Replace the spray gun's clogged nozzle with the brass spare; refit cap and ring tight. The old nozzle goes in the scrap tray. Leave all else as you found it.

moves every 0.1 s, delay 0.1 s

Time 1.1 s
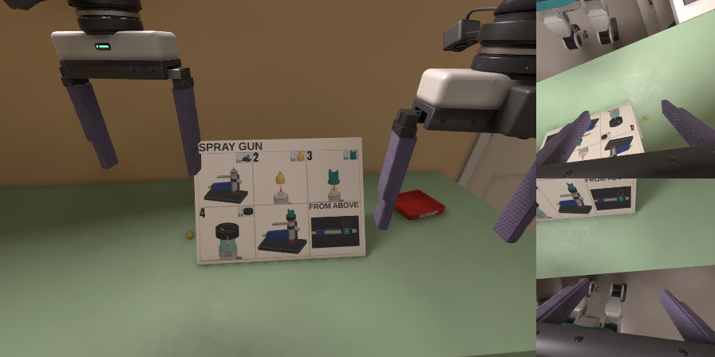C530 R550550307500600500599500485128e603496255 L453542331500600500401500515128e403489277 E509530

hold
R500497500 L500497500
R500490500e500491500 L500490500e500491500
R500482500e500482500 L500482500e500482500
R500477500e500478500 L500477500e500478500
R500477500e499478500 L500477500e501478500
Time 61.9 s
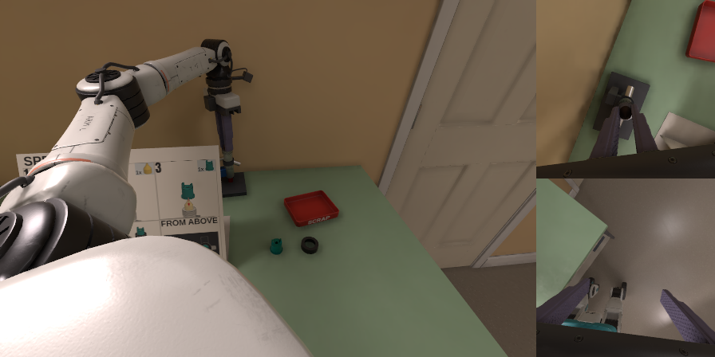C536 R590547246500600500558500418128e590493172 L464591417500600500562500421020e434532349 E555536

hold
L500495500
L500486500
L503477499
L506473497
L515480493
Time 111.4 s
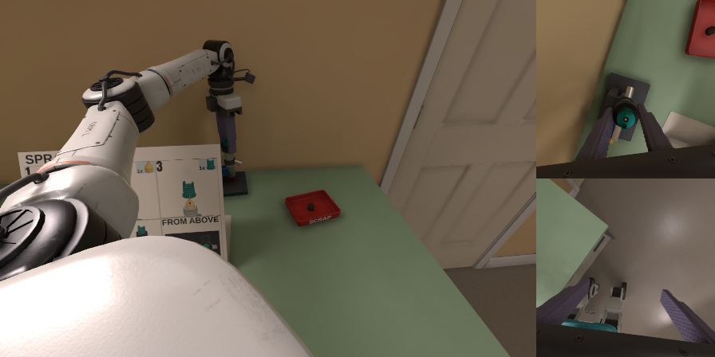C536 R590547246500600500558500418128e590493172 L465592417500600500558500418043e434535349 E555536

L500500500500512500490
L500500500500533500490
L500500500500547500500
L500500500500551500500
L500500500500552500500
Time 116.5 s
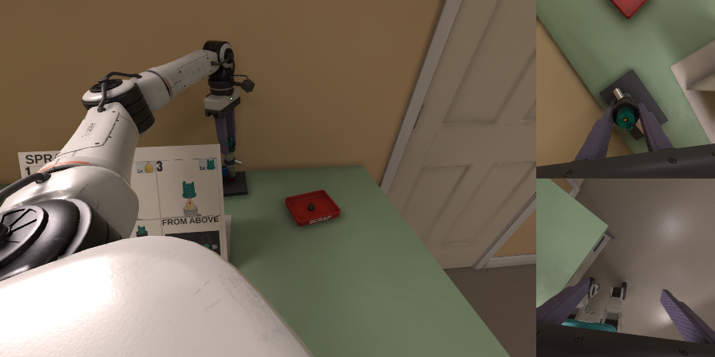C536 R590546246500600500558500418128e590493172 L465592417500600500460500408044e434536349 E555536

L500500501500552500500e501497500
L500500501500552500500
L500500501500552500500
L500500501500552500500
L500500501500548500500
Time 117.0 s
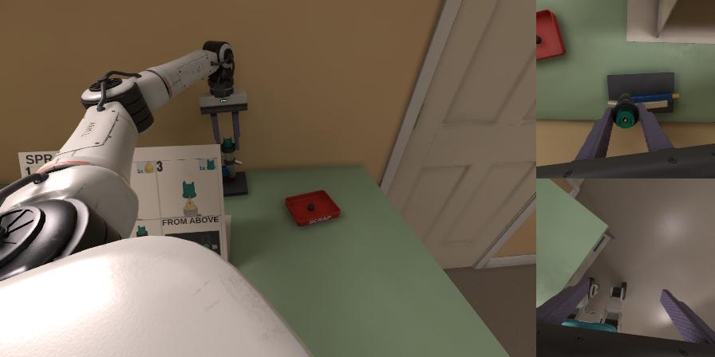C536 R590547246500600500558500418128e590493172 L465592417500600500401500483044e434536349 E555536

L501500501500530500500
L501500501500511500500
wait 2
L501500501500499500510
L501500501500499500509
hold
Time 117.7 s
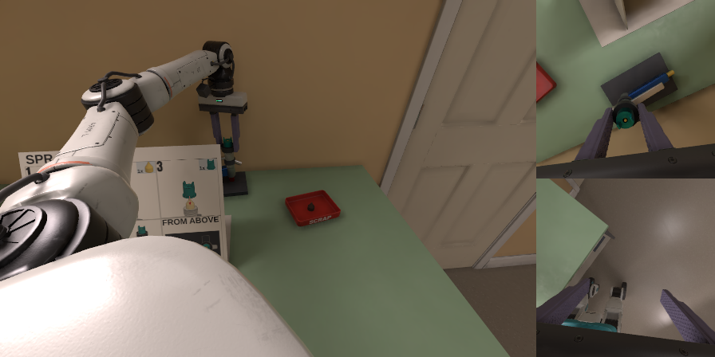C536 R590547246500600500558500418128e590493172 L465592417500600500402500520044e434536349 E555536

hold
hold
hold
L500500500500496500500
L500500500500478500500
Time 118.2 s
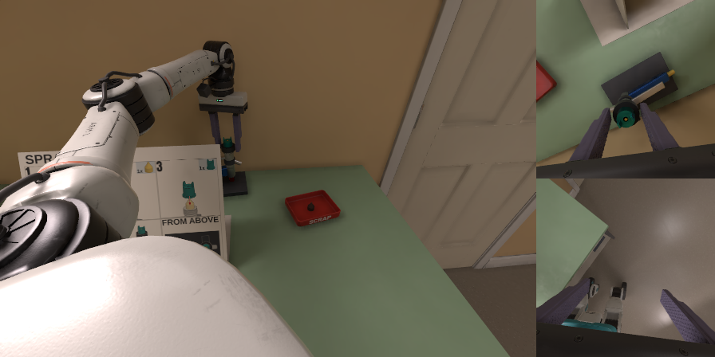C536 R590547246500600500558500418128e590493172 L465592417500600500402500520053e434536349 E555536

L500500500500459500500
L500500500500450500500
L499501500500448500500
L499501500500448500500
L500500500500448500500e500498500
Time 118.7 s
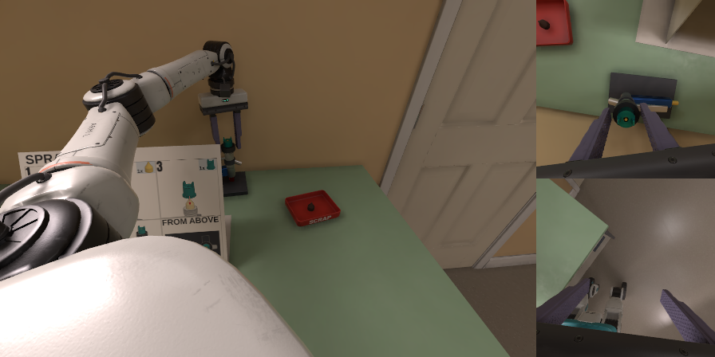C536 R590547246500600500558500418128e590493172 L465593417500600500413500450053e434536350 E555536

L500499500500448500500
L501499500500448500500
L500501500500448500500
L500500500500448500500
L500500500500448500500
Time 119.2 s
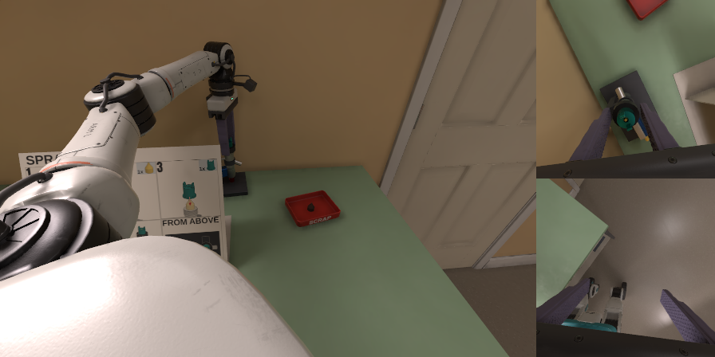C536 R590547246500600500558500418128e590494172 L465593417500600500494500400053e435536350 E555536

L500500500500451500500
L500500500500470500500
L500500500500490500500
hold
hold
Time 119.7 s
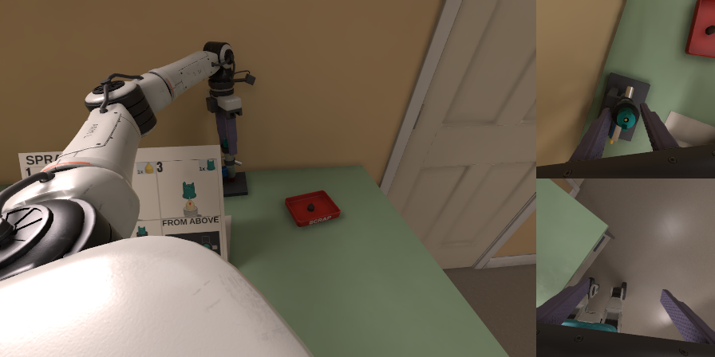C536 R590547246500600500558500418128e590494172 L465593417500600500558500418053e435537350 E555536

L500500500500500500460
L500500500500500500460
L500500500500500500460
L500500500500500500460
L500500500500504500490
L500500500500522500490e499497498
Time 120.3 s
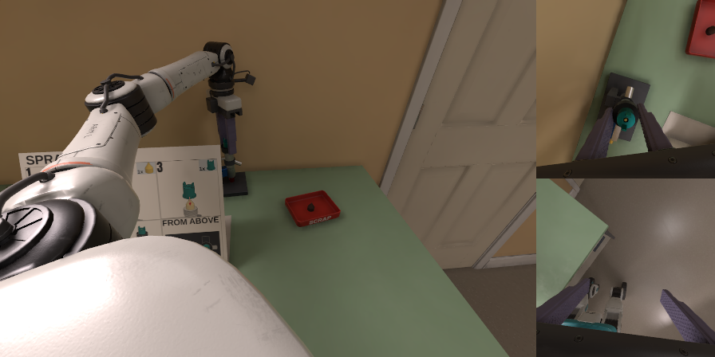C536 R590547246500600500558500418128e590494172 L465593417500600500557500418043e435537350 E555536

L500500500500542500490
L500500500500551500500
L500500500500552500500
L500500500500552500500
L500500500500552500500
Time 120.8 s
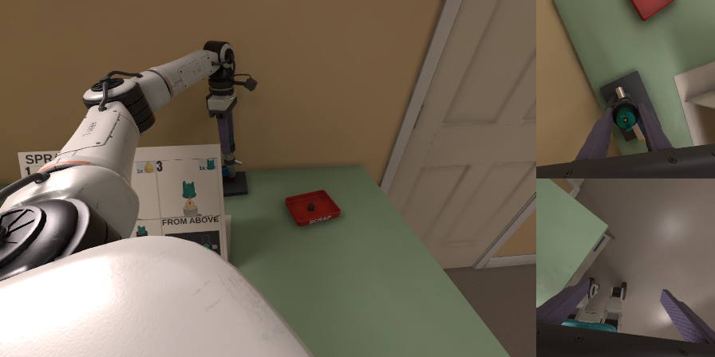C536 R590546246500600500558500418128e590493172 L465592417500600500479500402043e435536350 E555536

L500500500500552499500
L500500500500552499500
L500500500500552500500
L500500501500552500500
L500500501500552500500e501498500
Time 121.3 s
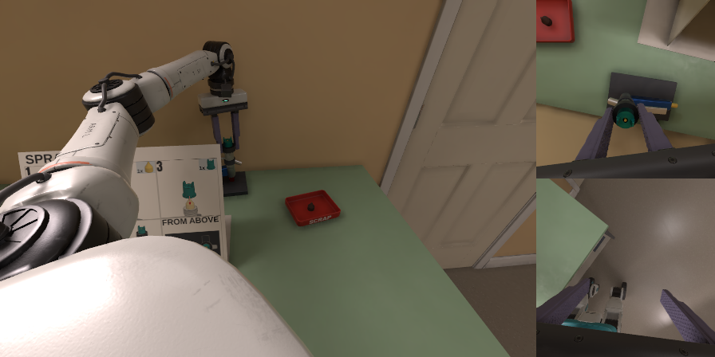C536 R590546246500600500558500418128e590493172 L465593417500600500407500464043e434536349 E555536

L500500501501548500500
L501500501500530500500
L501500501500511500500
hold
hold
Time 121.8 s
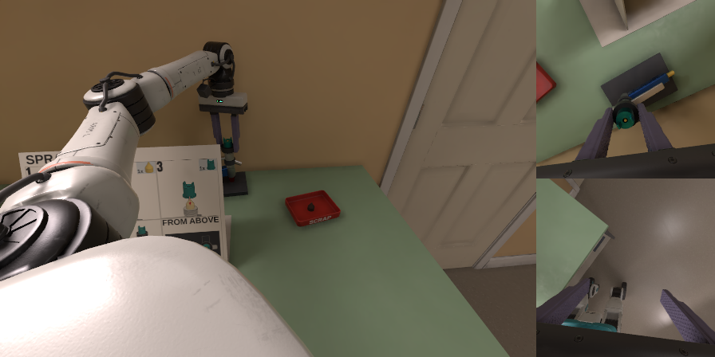C536 R590547246500600500558500418128e590493172 L465593417500600500402500520043e435536350 E555536

L501500501501500500510
hold
hold
L500500500500499500500
L500500500500496500500
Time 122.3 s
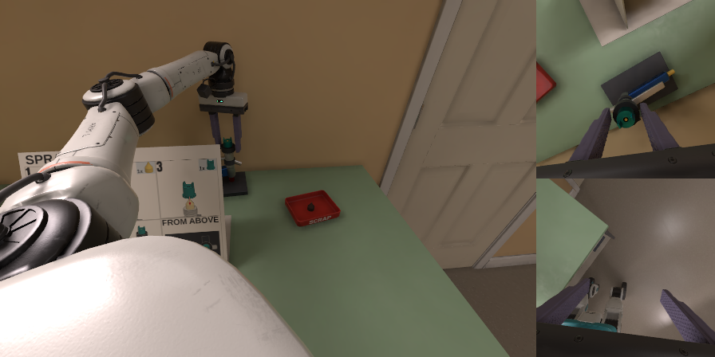C536 R590547246500600500558500418128e590493172 L465593417500600500402500520053e434536349 E555536

L500500500500478500500
L500500500500458500500
L499500500500449500500
L499500500500448500500
L500500500500448500500
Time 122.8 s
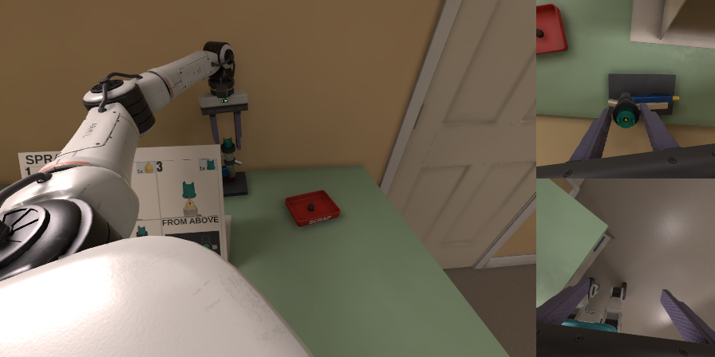C536 R590547246500600500558500418128e590493172 L465593417500600500409500459053e434536350 E555536

L500500500500448500500e500497499
L500500500500448500500
L500500500500448500500
L500500499500448500500
L500500500500448500500
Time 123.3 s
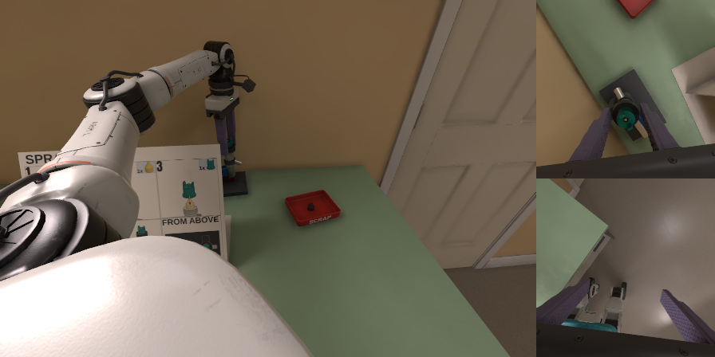C536 R590546246500600500558500418128e590493172 L465593417500600500485500401053e435535350 E555536

L500500500500448500500
L501500500501452500500
L500500500501470500500
hold
hold
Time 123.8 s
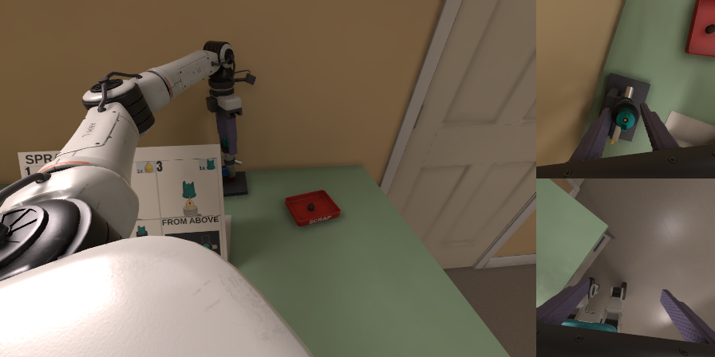C536 R590546246500600500558500418128e590493172 L465592417500600500557500418053e434536349 E555536

L500500500500500500500
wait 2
L500500500500500500460
L500500500500500500460
L500500500500500500460
hold
L500500500500500500460
L500500500500500500490
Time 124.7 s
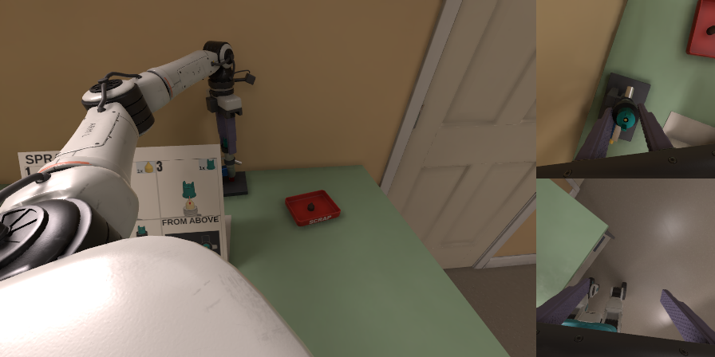C536 R590547246500600500558500418128e590493172 L465592417500600500558500418044e434536349 E555536

L500500500500504500490
L500500500500522500490
L500500500499542500500
L500500500499551500500
L500500500500552500500e500496500
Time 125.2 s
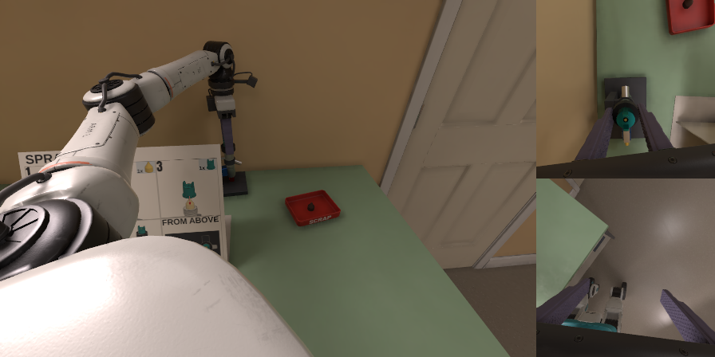C536 R590547246500600500558500418128e590493172 L465593417500600500518500402044e434536350 E555536

L500500500500552500500
L500500500499552500500
L500500500499552500500
L500500500500552500500
L500500500500552500500
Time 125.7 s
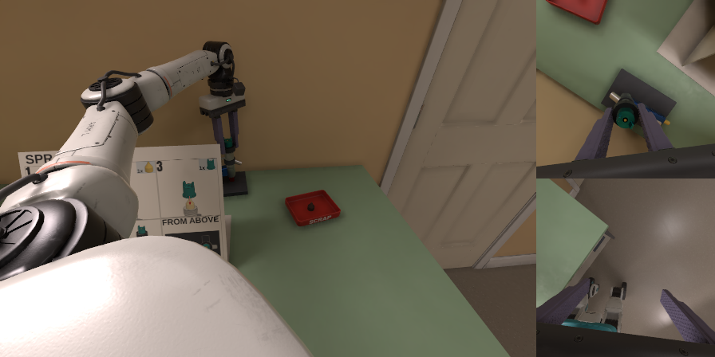C536 R590546246500600500558500418128e590493172 L465593417500600500428500431044e434535349 E555536

L500500500500552500500
L500500500500552500500
L500500500500548501500
L501500500500530500500
L501500500500511500500
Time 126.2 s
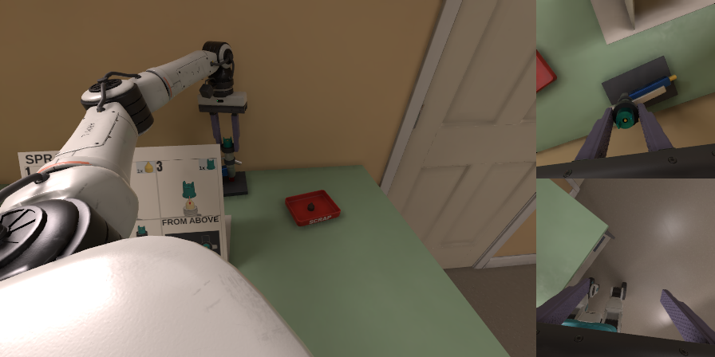C536 R590546246500600500558500418128e590493172 L465593417500600500401500516044e434536349 E555536

hold
hold
L501500500500500500510
L501500500500500500509
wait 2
L500500500500496500500
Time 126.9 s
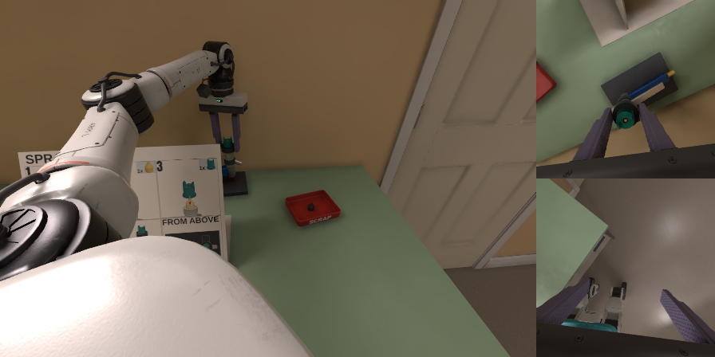C536 R590546246500600500558500418128e590493172 L465593417500600500402500520054e434536349 E555536

L499500500500478500500
L499501500500458500500
L499501500500449500500
L500500500500448500500e501497501
L500500500500448500500
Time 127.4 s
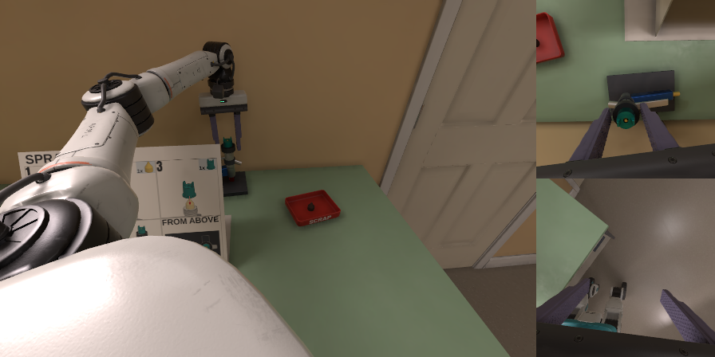C536 R590546246500600500558500418128e590493172 L465593417500600500405500468053e434536349 E555536

L500500500500448500500
L499500500500448500500
L500500500500448500500
L500500500500448500500
L500500500500448500500
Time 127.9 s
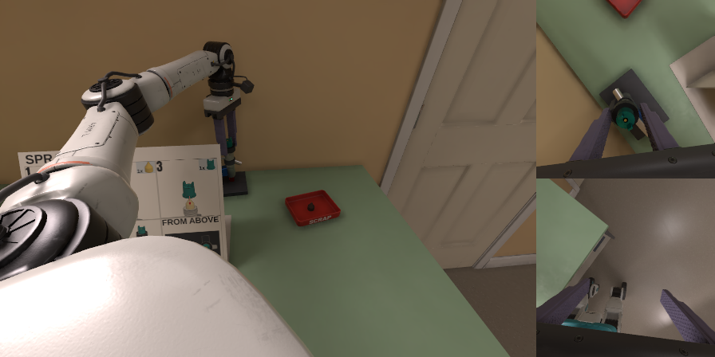C536 R590547246500600500558500418128e590493172 L465593417500600500485500401053e434536349 E555536

L500500500500448500500
L500500500500452500500
L500500500500470500500
hold
hold
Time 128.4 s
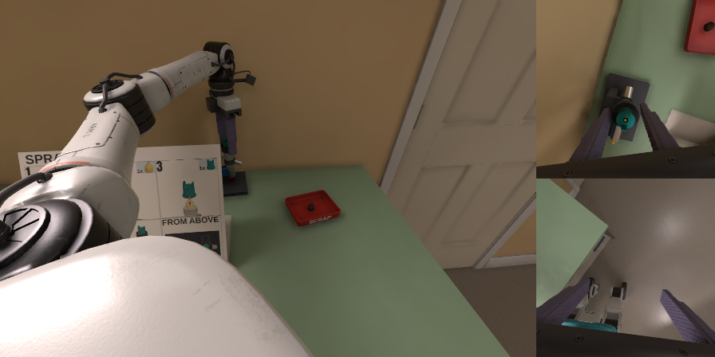C536 R590547246500600500558500418128e590493172 L465593417500600500557500418053e435536350 E555536

hold
L500500500500500500460
L500500500500500500460
L500500500500500500460
L500500500500500500460
L500500500500500500490
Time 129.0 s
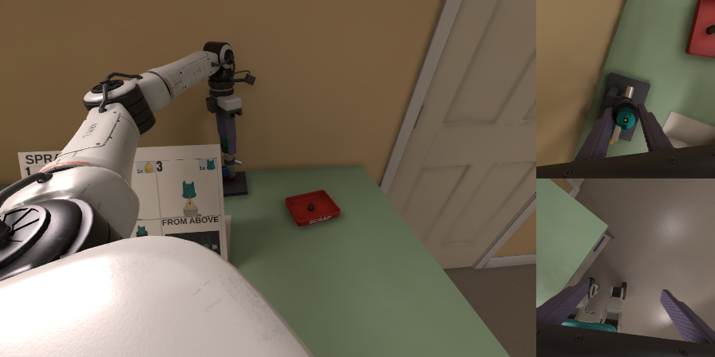C536 R590547246500600500558500418128e590493172 L465593417500600500558500418044e434536350 E555536

L500500500500500500490
L500500500500512500490
L500500500500533500500e499497499
L500500500500547500500
L500500500500551500500
L500500500500552500500
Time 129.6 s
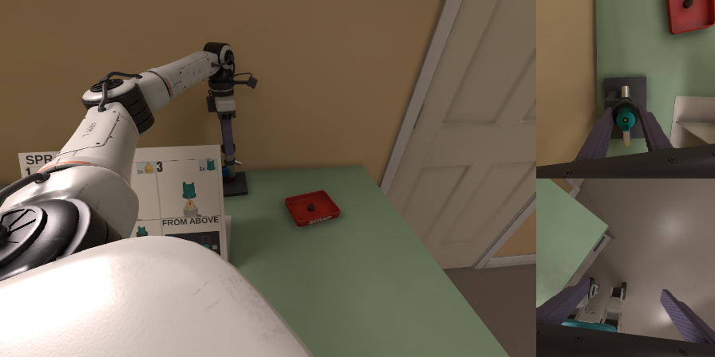C536 R590547246500600500558500418128e590493172 L465593417500600500519500402043e434536349 E555536

L500500500500552500500
L500500500500552500500
L500500500500552500500
L500500500500552500500
L500500500500552500500
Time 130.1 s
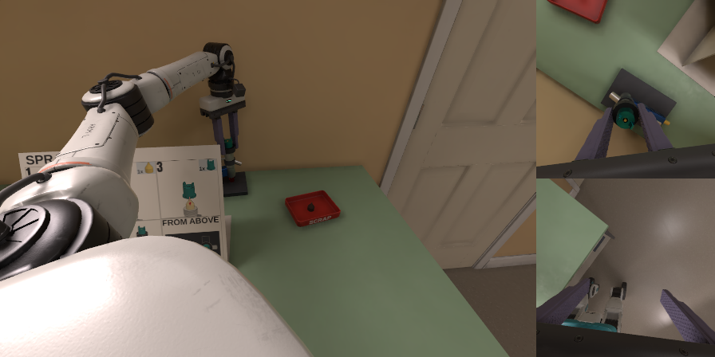C536 R590547246500600500558500418128e590494172 L465593417500600500428500430043e434536349 E555536

L500500500500553500500
L501500500500553500500
L501500500500540500500e502496501
L501500500500519500500
hold
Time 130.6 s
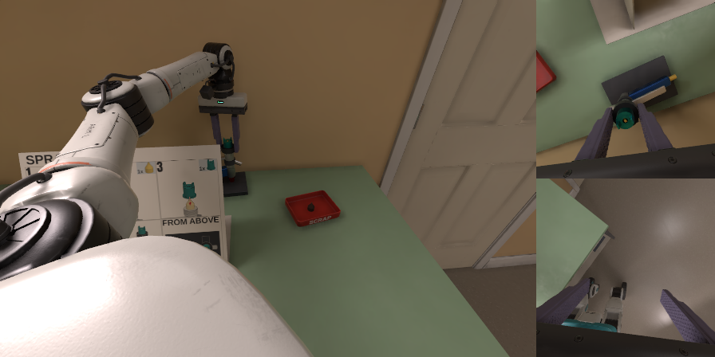C536 R590547246500600500558500418128e590493172 L465593417500600500401500516043e434536349 E555536

hold
L500500500500500500510
hold
hold
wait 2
L500500500
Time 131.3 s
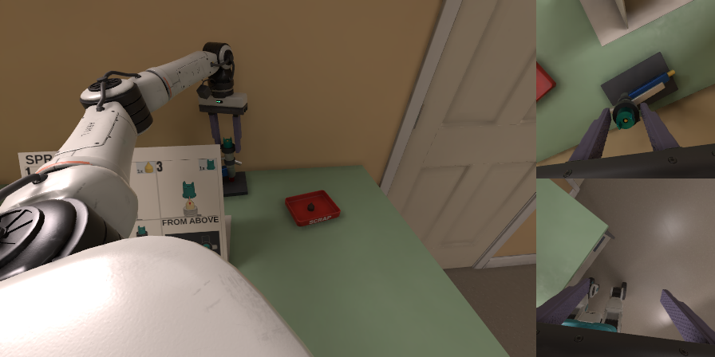C536 R590547246500600500558500418128e590493172 L465593417500600500402500520053e434536349 E555536

L500500500500496500500
L500500500500478500500
L500500500500459500500
L500500500499450500500
L500500500500448500500
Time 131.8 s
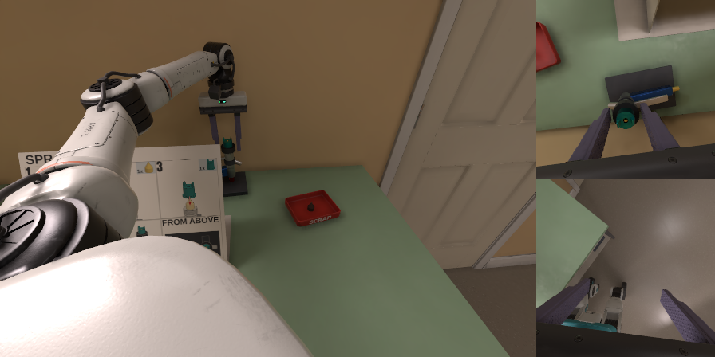C536 R590547246500600500558500418128e590493172 L465593417500600500402500478053e434536349 E555536

L500500500500447500500
L500500500500448500500
L500500500500448500500
L500500500500448500500
L500500500500448500500
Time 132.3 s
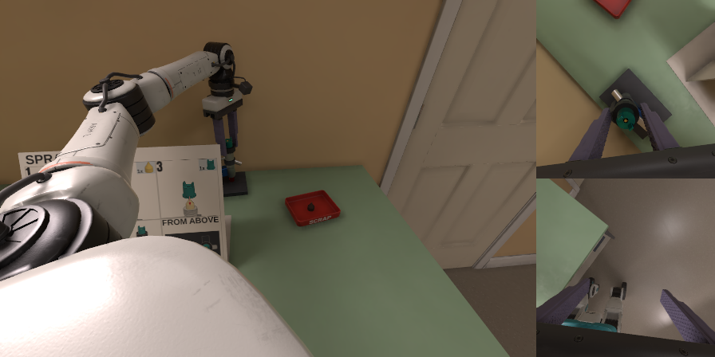C536 R590547246500600500558500418128e590493172 L465593417500600500466500406053e434536350 E555536

L500500500500448500500
L500500500500448500500e499497498
L500500500500452500500
L501499500501470500500
L500500500
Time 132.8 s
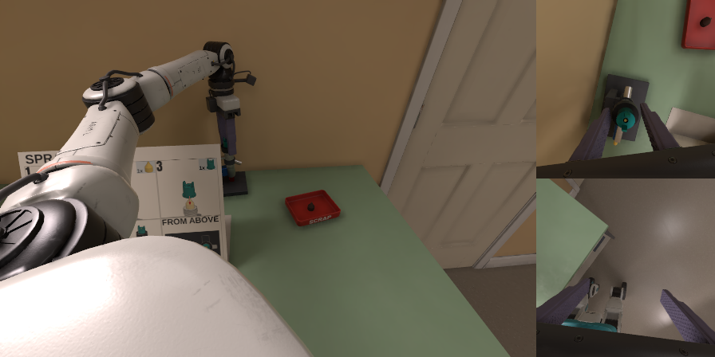C536 R590546246500600500558500418128e590493172 L465593417500600500554500416053e435535350 E555536

L499500500500499500500
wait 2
L500500500500500500460
L500500500500500500460
L500500500500500500460
hold
